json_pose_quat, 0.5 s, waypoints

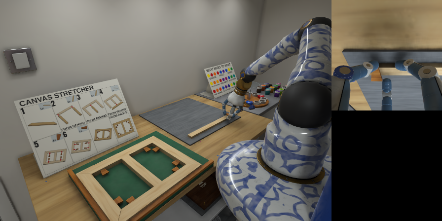R 468 -375 834, 29 -1 -96, 50 86 15, 35, tips 0 -25 147, 22 13 147, -22 13 147. Base. Camera -52 533 1325, 69 -59 -42, -66 -75 -2
{"arm": {"position": [0.468, -0.375, 0.834], "rotation": [0.143, 0.266, 0.953, 0.037], "gripper": 0.035, "thumb": [0.000, -0.025, 0.147], "index": [0.022, 0.013, 0.147], "middle": [-0.022, 0.013, 0.147]}, "base": [0.000, 0.000, 0.000]}

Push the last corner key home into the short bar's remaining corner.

{"arm": {"position": [0.491, -0.388, 0.847], "rotation": [0.066, 0.268, 0.961, 0.016]}}
